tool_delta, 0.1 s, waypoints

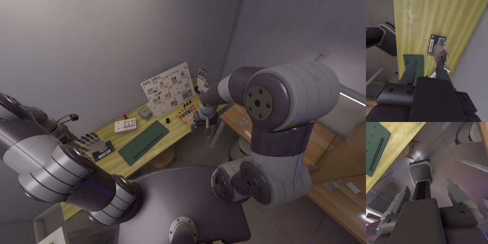R 97 564 322, 0 100 0, 99 0 14, 94. L -539 614 271, 0 100 1, -62 -1 79, 50. Base. Camera 1679, 0 84 54, 100 0 0

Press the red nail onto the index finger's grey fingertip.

R500500500500500500500 L484439492501500500500 B500500499
